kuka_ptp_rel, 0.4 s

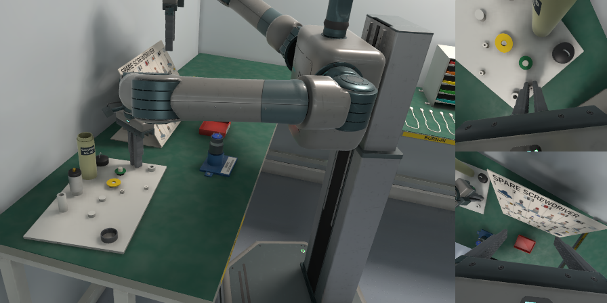R joints 116 60 -90 110 -69 107 -127, 507 -362 326, 0 0 -100, 0 -100 0, 128. L joints 92 9 -106 89 -88 74 -57, 593 -39 24, 0 0 -100, 69 -73 0, 11. Torso joints 616. Camera 440 1066 701, -10 -87 -49, -99 7 8

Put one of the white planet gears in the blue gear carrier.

R: PTP_REL {A1 0.02, A2 0.03, A3 0.02, A4 0.06, A5 0.02, A6 0.01, A7 0.04}
L: PTP_REL {A1 4.52, A2 1.02, A3 2.47, A4 6.74, A5 2.96, A6 2.80, A7 10.07}
L: GRIP(8.0)
